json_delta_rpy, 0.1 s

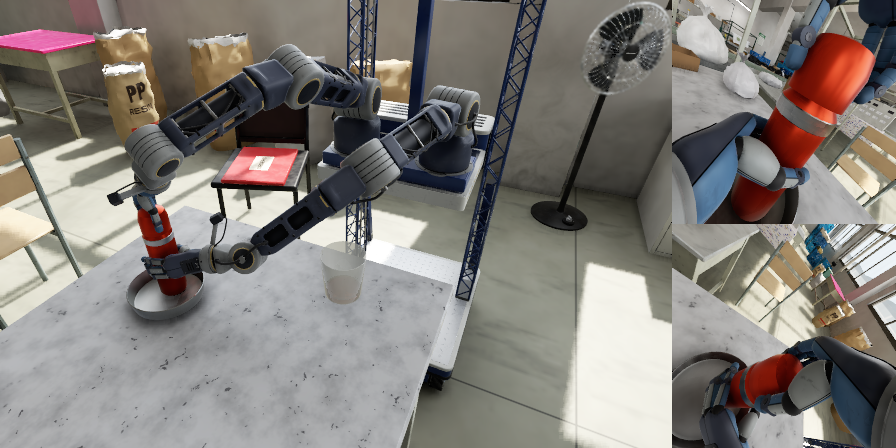R 807 -351 201, 1 1 -100, -37 -93 -1, 54, tips 13 5 104, 18 70 105, 4 72 105, -10 67 102. L 800 -363 101, -24 -95 -21, -97 25 0, 50, tips 12 -11 104, 17 -77 107, 4 -70 106, -10 -73 103. Camera 1279 317 690, -74 -36 -57, -43 90 -1

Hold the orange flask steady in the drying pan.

{"right": {"grip": 0.81, "thumb": {"thumb_x": -0.4, "thumb_y": -5.7, "thumb_z": -0.5}, "index": {"index_x": -0.1, "index_y": 5.9, "index_z": 0.0}, "middle": {"middle_x": 0.0, "middle_y": 5.7, "middle_z": 0.0}, "ring": {"ring_x": 0.0, "ring_y": 5.2, "ring_z": 0.0}}, "left": {"grip": 0.43}}
